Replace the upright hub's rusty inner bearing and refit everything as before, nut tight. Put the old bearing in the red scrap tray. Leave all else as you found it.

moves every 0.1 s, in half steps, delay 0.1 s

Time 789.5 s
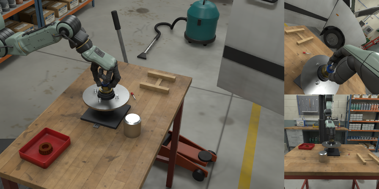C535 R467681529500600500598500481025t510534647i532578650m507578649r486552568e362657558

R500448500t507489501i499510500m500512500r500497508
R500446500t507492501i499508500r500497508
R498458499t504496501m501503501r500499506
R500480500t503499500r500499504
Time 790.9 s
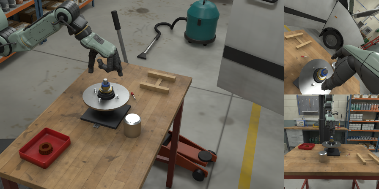C535 R466670529500600500598500480077t519492649i523622650m507553601r486549579e366655556

Rm501499493
Rm500500497
Rm500501497
R502498501t500506501i500499500
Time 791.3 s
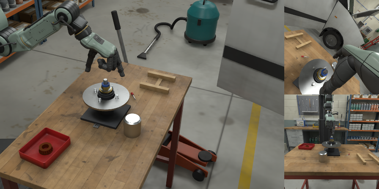C535 R466670529500600500598500480083t520487647i520625648m508552590r486549579e366655556

R519488512500498500500t500510501i500496501
R539478525500494500500t500512501i500493501
R557496541500488497500t500512500i500491501
R568528555500482497500t499511500i500490500
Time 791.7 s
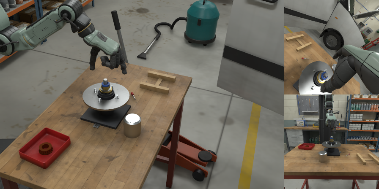C535 R472667533500600500599500484069t520498648i520619650m508553590r486549579e372653557

R566552561500480497500t499511500i500490500
R559564564501480496500t500510497i500489500
R549572564502480494500t501511490i500489497
R539578561501480493500t502511483i500489491
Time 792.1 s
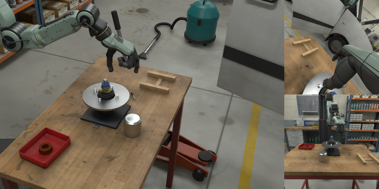C535 R486679547502600500600498499048t520512647i520605650m508553590r486549579e376651560

R530586556499480494500t502508483i501490486
R524592554501478496500t501507489i502491484
R517596546502480494500t501508496i502491489
R509600537502480494500t500510499i502491495
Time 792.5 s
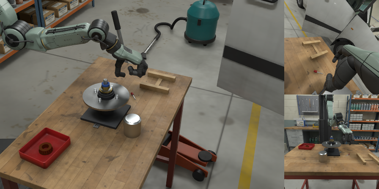C535 R493698559504600501599496515029t522524629i521590633m508553590r486549579e377651563

R502594524501486496500t500509500i501490499
R499582514t500505500i501495500
R498552506i500495500
R499520502t500499500i500496500
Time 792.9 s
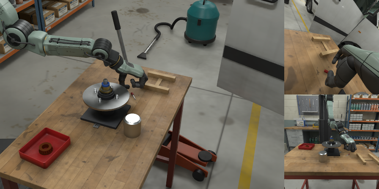C535 R494717564506600502597494523015t522533629i523581630m508553590r486549579e378650563

Rt500499500
Rt500502500i500498500
R500502500t500501499i500498499
R500512500500496500500t501500500i500499500
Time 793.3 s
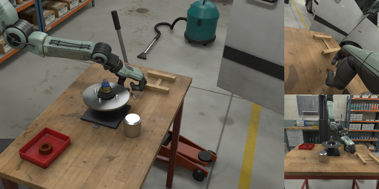C535 R494718564506600502597493522013t522534629i523577631m508553589r486549579e378651563

R498524499500494500500t500503500i500499500
R498526499500494500500t500504500i500496500
R498520499i501495500
R498510499t500503500i501495500
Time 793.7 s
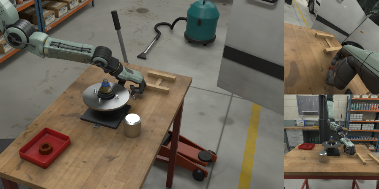C535 R494723564506600502596493526008t522537629i524575630m508553589r486549579e379650562

Rt500503500i501495500
R499502502i500495500
Rt500502500i500495500
Rt500503500i500495500
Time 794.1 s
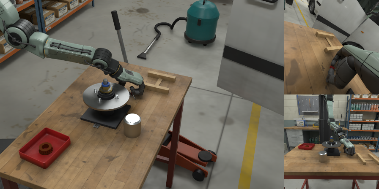C535 R494723564506600502596493526002t522540628i524569631m508553589r486549579e379650562

Rt500503500i501495500
Rt500500499i500499500
Rt500502499i500498498m500500499r500500499
Rt501505497i501496496m500500496r500500496
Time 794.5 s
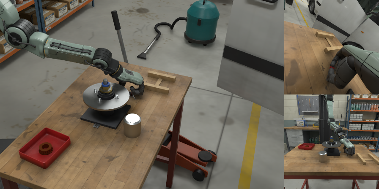C535 R494723564506600502596493526000t522540628i525566631m508553589r486549579e379650562

Rt501506498i501494497
Rt501507498m500500496r500500496
R500490500i501494498m500500496r500500497
R501476498m500500496r500500497
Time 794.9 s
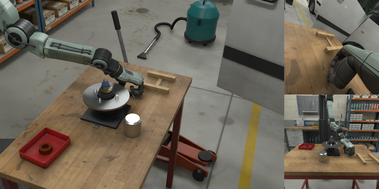C535 R493723564506600502596493526000t522542628i525566631m508553585r486549575e379650562

R501456496501494498500i501493497m500500496r500501497
R499440492501486498500m500500496r500501497
R495426484502478497500
R491418475505470496500m500500497r500501497
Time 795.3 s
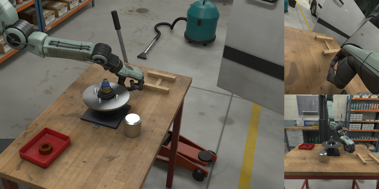C535 R493715563507600503595492531000t522542628i525565631m508553580r486550571e378650562

R480418470505466496500m500501497r500501497
R470422464504466498500
R457430461504466498500
R449438461507466498500
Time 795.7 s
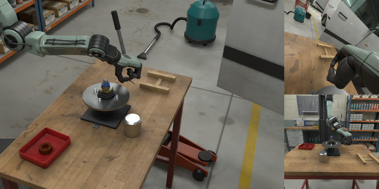C535 R488695556509599508583488555000t522542628i525565631m508554576r486551568e378649554

R438450462507466498500
R429458461504464498500
R424468461504464498500
R421478464506466499500
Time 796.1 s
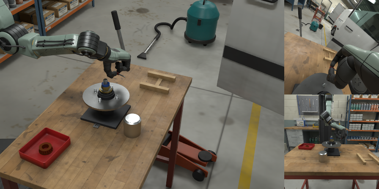C535 R474684548510599514566483574000t522542628i525565631m508554576r486551568e375650548

R419488465506466499500
R419496465506466499500
R434506464504476501500
R457516464502488501500
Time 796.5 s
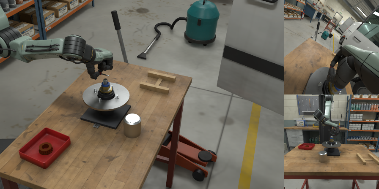C535 R456682540508598519546479587000t522542628i525565631m508554576r486551568e370651544

R482514474
R499506489
R505502496
R503500500
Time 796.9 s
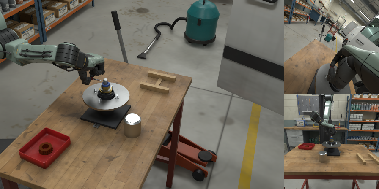C535 R453685536507598520543479588000t522542628i525565631m508554576r486551568e370650542

hold
hold
R501500498
hold
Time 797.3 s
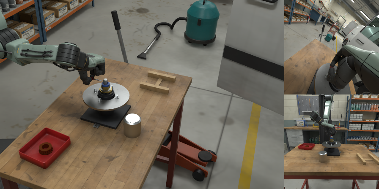C535 R453684535507598520543479588000t522542628i525565631m508554576r486551568e370650542

R503500500
R503500500
R507500498
R511500496
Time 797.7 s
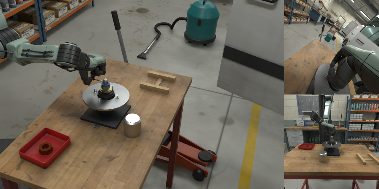C535 R454685535507598520543479588000t522542628i525565631m508554576r486551568e371650541

R511500496
R511500496
hold
hold
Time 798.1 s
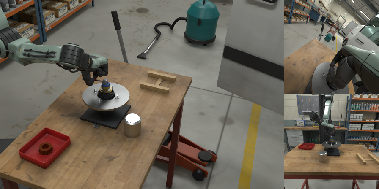C535 R456685534507598520543479588000t522542628i525565631m508554576r486551568e373648540

hold
R510500497
R518500493
R522500492
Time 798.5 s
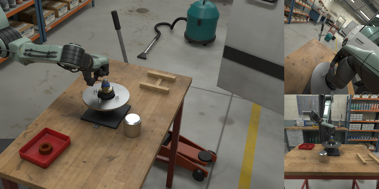C535 R457684534507598520543479588000t522542628i525565631m508554576r486551568e373648540

R522500492
R522498492
R521498493
hold
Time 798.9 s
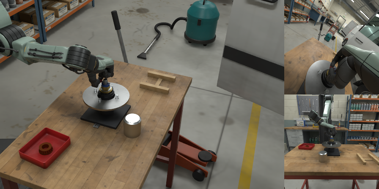C535 R463684532507598520543479588000t522542628i525565631m508554576r486551568e379644537

R503500500
R500500500
R500500500
Rt501504498i501495497r500501500
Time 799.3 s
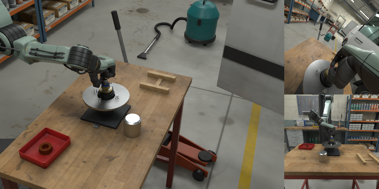C535 R463684532507598520543479588000t522542628i525565631m508554576r486551568e379644537

Rt500501499i500498499
R500498500t500499500i500501500r500499500
Rr500499500
R500494500t500499500i500501500
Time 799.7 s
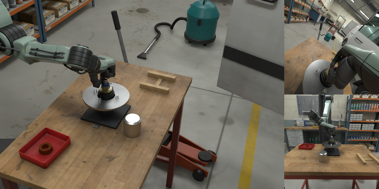C535 R463684532507598520543479588000t522541629i525566631m508554576r486551568e379644537

R500476497i500501500
R499456494t500497500i499503500
R498446496t500494500i499509499m500499506r500499505
R497448498t500491501i499511499m500498509r500498507
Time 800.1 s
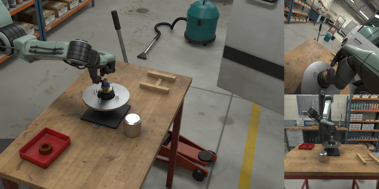C535 R463676531507598520543479588005t522538628i524570631m508553577r486550569e380643536

R498468499t500495500m500498509r500498508
Rm500500507r500499507
Rt500502500
Rm500501503r500500503
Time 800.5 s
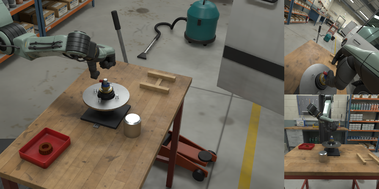C535 R463672531507598520543479588013t522533629i523578630m508552588r486548578e380642536

hold
Rt501497505i499505507m500500506
Rt500485515i500519517m498506526
Rt499467520i501536519m498526549
Rt499465514i504537510m499563552
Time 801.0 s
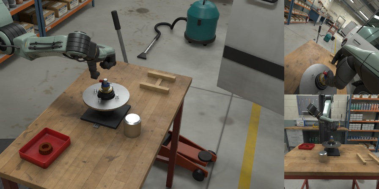C535 R463672531507598520543479588020t523530635i522586639m507552598r486548579e380642536

Rt499469504i506524501m502561534
Rt498484499i506511499m501546511
Rt498491498m501521500
hold
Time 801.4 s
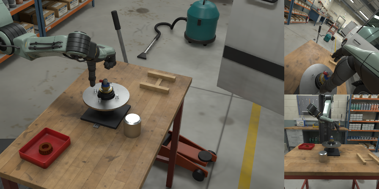C535 R463672531507598520543479588114t520489648i530625649m508620650r486548579e380642536

R501498498500502500500t499502501i501496501m500497500
R508482486499512502500t500506501i501494500m500491500
R518472471498524503500t500510501i500492500m500488500
R534494453494540505500t500511500i500492499m500489500
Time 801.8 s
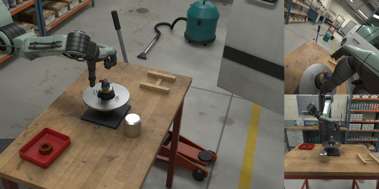C535 R464670529507598519549480585109t519491648i531618651m508618650r486548579e381642535

R551526441491554508500t500508500i500492499m500495500
R559542440493558509500t500506499i500496500m500496500
R562548442491560508500t500496499i500499500
R564552446489560507500t500501500i500496500m500496500r500500499
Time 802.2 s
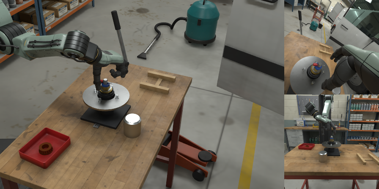C535 R474674518506599512575487565090t520501649i531610650m508611650r486548579e381641534

R564554451489560507500t500501500i500498500m500499500r500500501
R561558454489560507500i500499500
R559560457489556507500t500498500r500500501
R547562468491540505500t500502500i500498500m500498500r500500499
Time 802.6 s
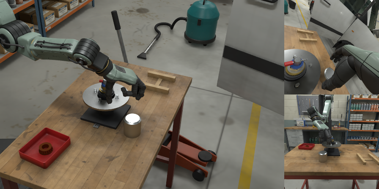C535 R489688505501600503598498520087t520502649i531608650m508608650r486548580e387638536

R532560479494522501500t500500499i500501500m500501500r500500499
R515538491t500499500i501500500m501500500
R504512498t500501500i500501500m500501500
Rm500501500
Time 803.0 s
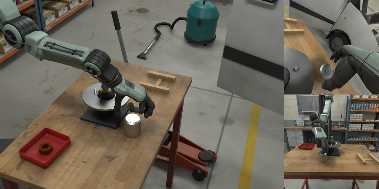C535 R495698500500600501600500505088t519501649i531608650m508608650r486548579e390635535

hold
R499504502
R500522500499500502500
R500542500
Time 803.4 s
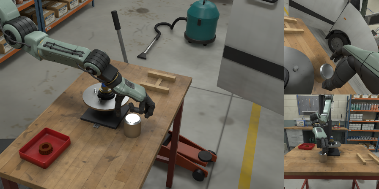C535 R495698501500600500600500506087t520503649i531608650m508609650r486548579e390635536

R500550500
R498550499i500498500m500498500
R498542499t500504500i500495500m500495500
R498530499t500507500i500492500m500491500
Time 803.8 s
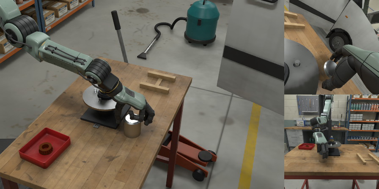C535 R494709500499600500600501506086t520503649i531607650m508608650r486548579e392633535

R500514500t500510500i500490500m500490500
Rt500510500i500489500m500489500
Rt500510500i500489500m500489500
Rt500509500i500495500m500495500
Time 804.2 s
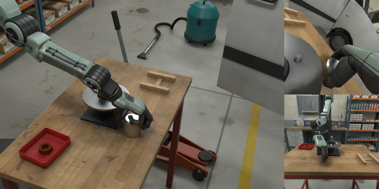C535 R494712500500600500600500506064t520514649i531596650m508596650r486548579e392633534

Rt500507499
Rt502528496i499489498m500490497r500501497
Rt504545489i498479496m500480494r500500496
Rt504549486i498475495m499477493
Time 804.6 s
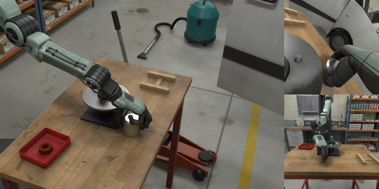C535 R494712500500600500600500506059t520516649i531594650m508594650r486549577e392633534

Rt504551484i497472494m499474492r500500497
Rm499473492r500500497
Rt505550484r500500497
R502498501t505547486i498473494m500475492r500501497
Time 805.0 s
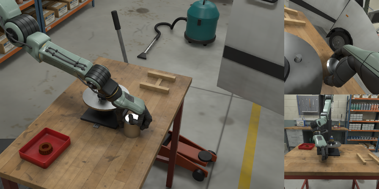C535 R494712500500600500600500506058t519517649i531594650m507594650r486548574e392633534

Rt504542489i498477496m501478494r500501497
Rt503536491i498479496m501481495r500501497
Rt502532493i498482497m500483496r500501497
Rt502528495i498484498m500485497
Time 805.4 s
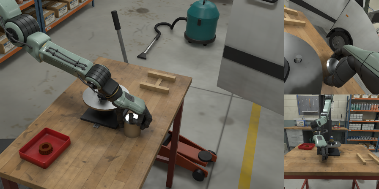C535 R495712500500600500600500506059t520516649i531594650m508594650r486550569e392633534

R500490500t502526496i498485498m500486497r500501498
R500474500t502528495i498484497m500485496r500502499
R503452500t503531494i498483497m500484496
R505432504t504539491i498480496m500481494
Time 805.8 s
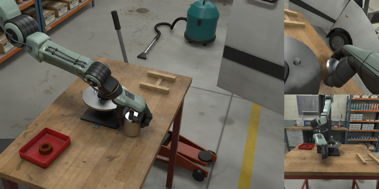C535 R495706500500600500600500506059t520515649i531593650m508594650r486552567e391634535

R505416509t504547487i497476495m500477493
R505408516t505549486i497475495m500476493
R502404524
R491406534t504547487m499477493
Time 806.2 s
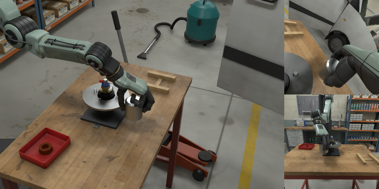C535 R496687504500600499600500505059t520516649i531593650m508593650r486552568e390636537

R474414543t504544488i497477495m499478493
R459424549t504540491i497479496m500480495
R448434554t503536492i498481496m500482495
R439446556t503533493i498482497m500484496
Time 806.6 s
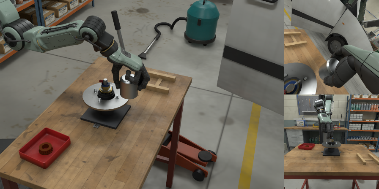C535 R489671512501600499600499505059t520516649i531593650m508593650r486552568e386640541

R430458557t502531494i498483497
R423470557t502530494m500485496
R428490551t502531494
R439516539t503534493i498482497m500484496
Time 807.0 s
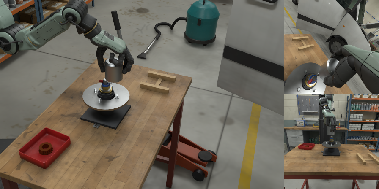C535 R472663526501600499600499505059t520515649i531593650m507593650r486552568e374650550

R459524527t503538491i498480496m500481495
R483516512t503541490i497478496m500480494
hold
R501500498
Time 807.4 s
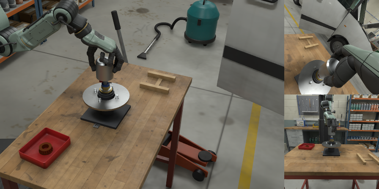C535 R466666529500600500600500505059t520516649i531593650m507593650r486552568e369653552

Rt503540491i498479496
R500502500
R501506498
R503512500t503539491m500481495
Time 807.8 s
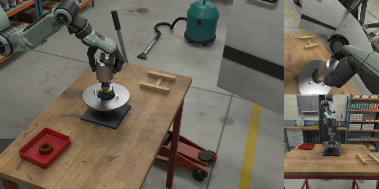C535 R467667529500600500600500506059t520516649i531593650m507593650r486552568e369653552

R504514498t503538492i498480496m500482495
R501520498503500500500
R500528500
R500540500500500500500t503537492
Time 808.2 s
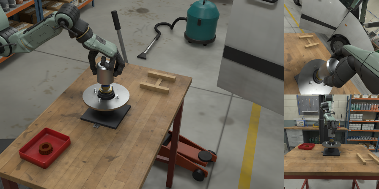C535 R467671529500600501600500505059t520515649i531593650m507593650r486552568e368654552

R499550502
R499550502
R500540500
R500532500
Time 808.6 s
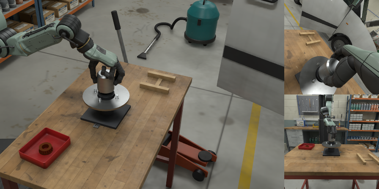C535 R467682529499600501600501506059t520515649i531593650m507593650r486552568e364656554

R500528500
R499526502
R499528502
R500534500
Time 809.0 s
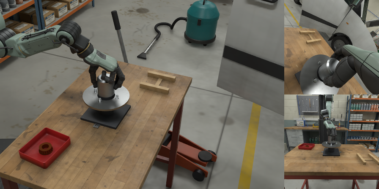C535 R467685529501600501600499505059t520515649i531593650m507593649r486552568e363656555

R498532499t502540491m500481495
Rt503544489i498479496m500480495
Rt503546489i498478496m500479495
Rt503546488
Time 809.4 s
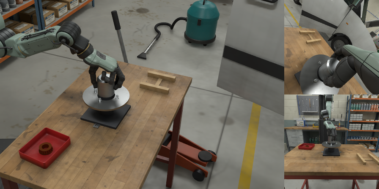C535 R467685529501600500600499505058t520515649i532592650m508592649r486552568e363656555

R498524499t503545489i497478496
R498516499t503544489m500480495
R498508499
R498498499t503542490i497479496m500481495
R498494499
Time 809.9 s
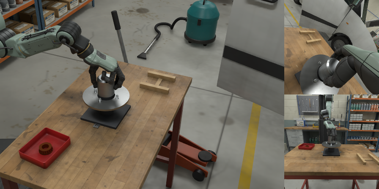C535 R467685529500600501600500505059t520515649i531593650m508592649r486552568e363656555

Rt502540491i498480496m500481495
Rt502539491i498481496m500482495
Rt502538492i498481497
Rt502537493i498482497m500483496
Rt501519498i499491499m500491498
R500498500t500500499i500499500m500499500
Rt500499500i500501500m500501500
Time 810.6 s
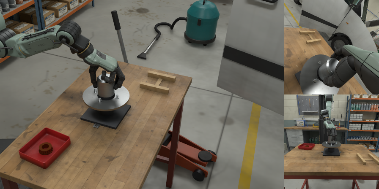C535 R467685529500600501600500505060t521514649i532593650m508593650r486552568e363656555

hold
R497492500t500501500i500501500m500501500
R498480499t499500500m500501500
R500464500t500496500i499504500m500504500r500500501
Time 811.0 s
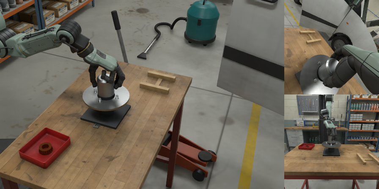C535 R467683529500600501600500505064t520513649i532595650m508595650r486552568e364656554

R500450500t499493500i499509500m500508500r500498505
R500438500t499493500i499512500m500510500r500499506
R500428500t499493500i499511500m500511500r500499506
R500418500t500494500i500507500m500509500r500499506
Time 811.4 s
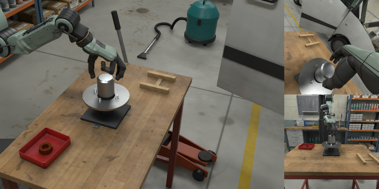C535 R467669529500600501600500505083t519505649i531607650m508606650r486551573e368654552

R499416502t500496500m500505500r500498505
R500422500i500501500r500498504
R502432501
R500450500
